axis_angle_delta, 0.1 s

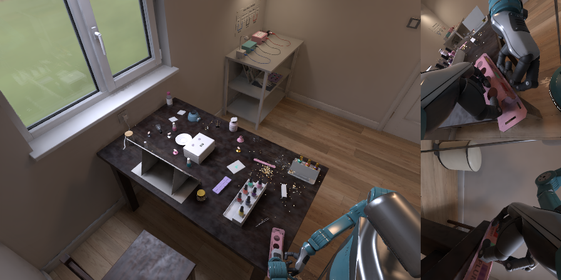R 325 -16 760, 75 14 -64, -19 98 -1, 23, tips 16 21 107, 16 73 108, 6 43 74. L 364 10 780, 0 1 -100, -19 98 1, 15, tips 16 -25 107, 17 -68 108, 6 -44 74. Base. Camera 454 541 2058, 31 -64 -71, -90 -44 0

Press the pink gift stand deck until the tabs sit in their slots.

right gripper: 2.3; thumb: 0.0 0.0 0.0; index: 0.0 0.0 -0.1; middle: 0.0 0.0 0.0
left position: 0.2 0.1 -0.1; gripper: 1.6; thumb: 0.0 0.0 0.0; index: 0.0 -0.1 0.0; middle: 0.0 0.0 -0.1
base: 0.0 0.0 0.0
